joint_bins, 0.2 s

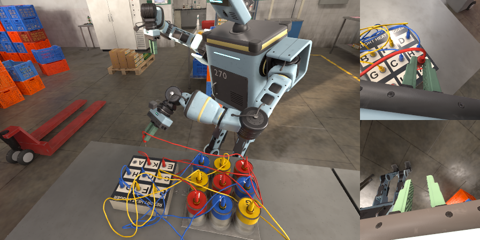R joints 143 75 -94 115 115 -115 46, 329 -386 437, 0 0 -100, 0 -100 0, 26. L joints 81 18 -69 90 25 -80 64, 634 62 232, 74 -2 -67, -2 -100 2, 12. Torso joints 491. Base. Camera 820 614 710, -44 -68 -58, -82 57 -4

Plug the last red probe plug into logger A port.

128 128 128 128 128 128 128 61 131 103 124 83 123 148 124 0 128 128 128 128
